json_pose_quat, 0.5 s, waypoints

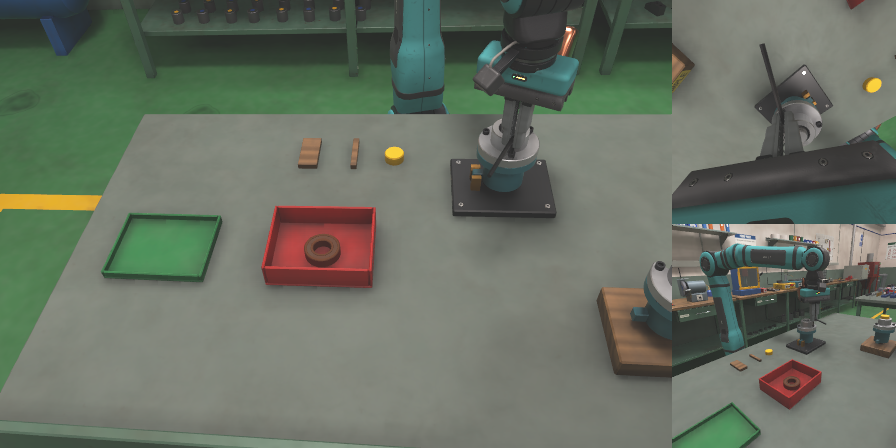R 514 150 139, -1 0 -100, -38 -92 0, 4. Camera 1178 55 662, -67 -16 -73, -16 98 -7
{"arm": {"position": [0.514, 0.150, 0.139], "rotation": [0.001, -0.981, 0.194, 0.003], "gripper": 0.004}}

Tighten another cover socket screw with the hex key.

{"arm": {"position": [0.512, 0.148, 0.139], "rotation": [0.001, -0.764, 0.645, 0.003], "gripper": 0.000}}
